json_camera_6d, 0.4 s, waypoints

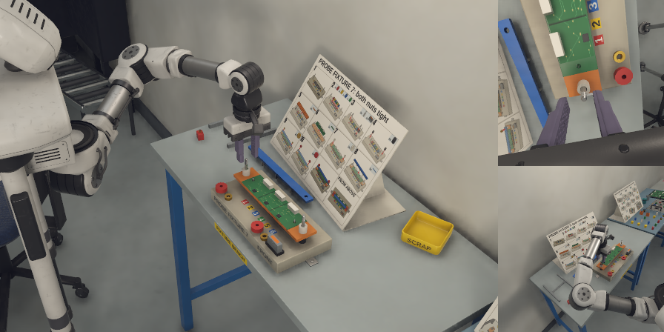R -4 -30 1629, 1 79 61, -85 32 -41, 32. Base. Camera 1097, 0 -79 -61
{"arm": {"position": [-0.004, -0.030, 1.629], "rotation": [0.520, 0.521, -0.677, -0.854, 0.324, -0.407], "gripper": 0.032}, "base": [0.000, 0.000, 0.000]}

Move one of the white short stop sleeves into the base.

{"arm": {"position": [-0.007, 0.008, 1.655], "rotation": [0.521, 0.519, -0.677, -0.853, 0.320, -0.412], "gripper": 0.032}, "base": [0.000, 0.000, 0.000]}
